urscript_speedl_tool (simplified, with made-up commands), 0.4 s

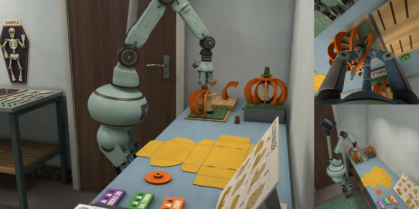R 271 376 1968, -3 100 -1, 98 3 20, 1, tips 0 -11 146, 6 6 144, -5 6 144. Base. Camera 1307, 0 24 97, 100 1 0

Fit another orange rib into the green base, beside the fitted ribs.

speedl(in_tool([0.000, 0.000, 0.022, 0.02, 0.02, 0.00]), a=5)
rq_move(234)
set_thumb([0.000, 0.000, 0.000])
set_index([0.000, 0.000, 0.000])
set_middle([0.000, 0.000, 0.000])
set_base([0.000, 0.000, 0.000])
